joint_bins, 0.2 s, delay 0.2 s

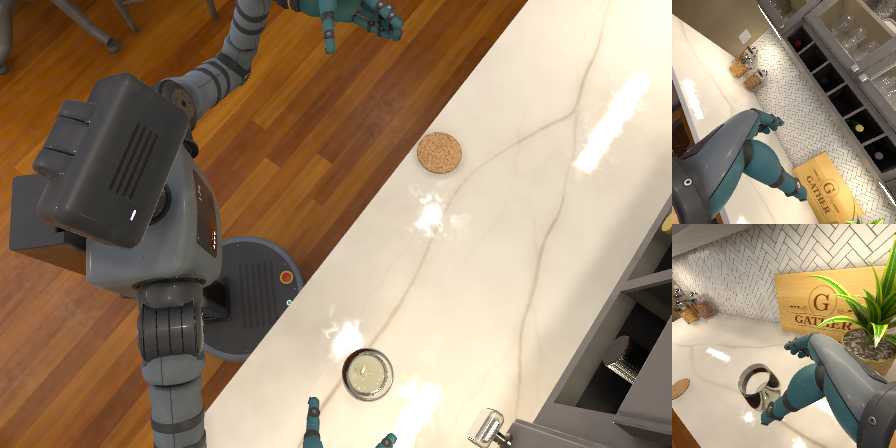R joints -14 63 80 124 -84 99 -116, 312 -351 262, 41 62 -67, 84 -55 0, 96, tips 15 -12 123, 21 106 124, 4 106 125, -13 107 122, -28 104 102. L joints 25 42 32 122 91 -72 81, 413 225 336, 26 -96 4, -96 -26 4, 96, tips 15 12 123, 21 -106 124, 4 -106 125, -13 -107 122, -28 -104 102. Torso joints 723. Camera 306 -266 984, 3 28 -96, 99 -13 0

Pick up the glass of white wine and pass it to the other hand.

125 119 118 141 120 118 132 255 128 128 128 128 128 128 128 128 128 128 128 128 128 128 128 128 128 128 128 128 128 128 255 128 128 128 128 128 128 128 128 128 128 128 128 128 128 128 128
